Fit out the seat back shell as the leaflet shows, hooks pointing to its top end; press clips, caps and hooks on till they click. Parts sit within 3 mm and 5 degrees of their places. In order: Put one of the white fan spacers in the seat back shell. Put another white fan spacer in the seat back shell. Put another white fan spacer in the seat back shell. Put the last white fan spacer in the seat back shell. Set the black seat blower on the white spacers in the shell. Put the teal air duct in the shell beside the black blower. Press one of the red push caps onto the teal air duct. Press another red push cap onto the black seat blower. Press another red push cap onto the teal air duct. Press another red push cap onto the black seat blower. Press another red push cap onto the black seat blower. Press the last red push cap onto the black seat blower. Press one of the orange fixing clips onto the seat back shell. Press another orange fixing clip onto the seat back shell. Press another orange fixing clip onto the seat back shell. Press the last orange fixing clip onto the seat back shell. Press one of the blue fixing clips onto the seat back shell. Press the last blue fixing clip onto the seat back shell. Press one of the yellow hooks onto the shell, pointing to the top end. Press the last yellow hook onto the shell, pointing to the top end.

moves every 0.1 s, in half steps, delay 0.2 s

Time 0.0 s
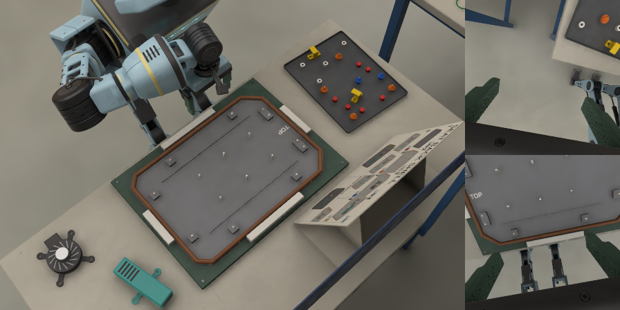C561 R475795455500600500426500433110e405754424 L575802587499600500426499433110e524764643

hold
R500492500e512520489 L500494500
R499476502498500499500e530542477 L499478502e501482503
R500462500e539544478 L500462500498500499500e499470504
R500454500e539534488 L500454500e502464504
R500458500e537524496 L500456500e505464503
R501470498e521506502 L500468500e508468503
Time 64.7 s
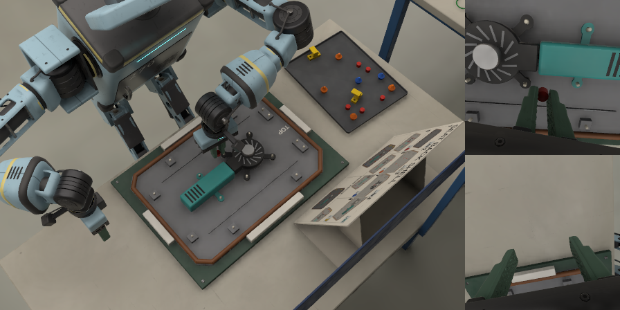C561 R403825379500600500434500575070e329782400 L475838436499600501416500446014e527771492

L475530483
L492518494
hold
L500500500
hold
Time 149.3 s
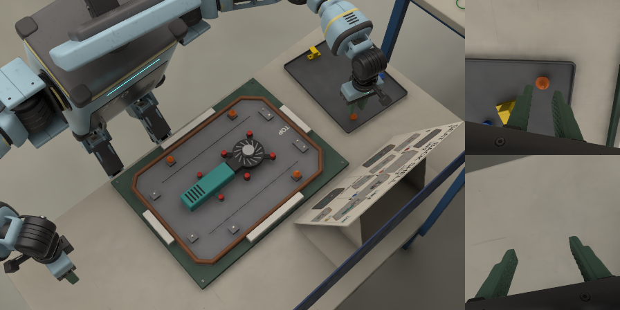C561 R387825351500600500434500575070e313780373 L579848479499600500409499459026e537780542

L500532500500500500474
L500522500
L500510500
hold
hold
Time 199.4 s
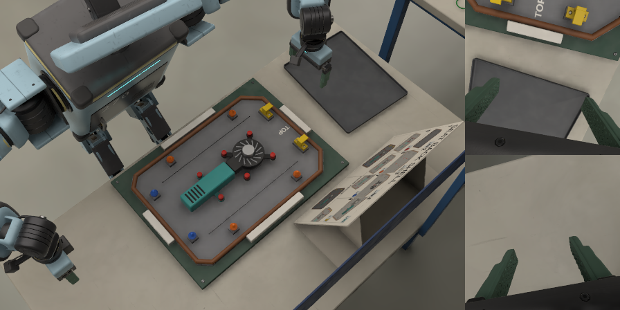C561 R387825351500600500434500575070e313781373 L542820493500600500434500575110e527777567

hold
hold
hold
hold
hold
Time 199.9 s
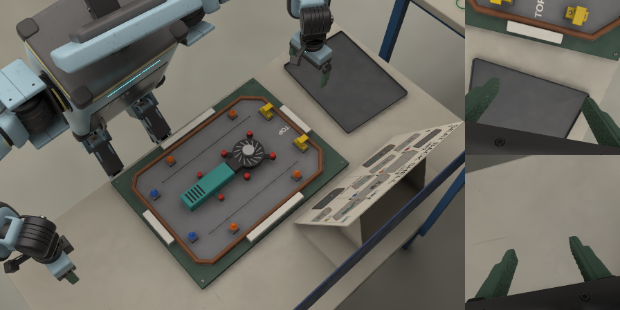C561 R387825351500600500434500575070e313781373 L542820493500600500434500575110e527777567

done
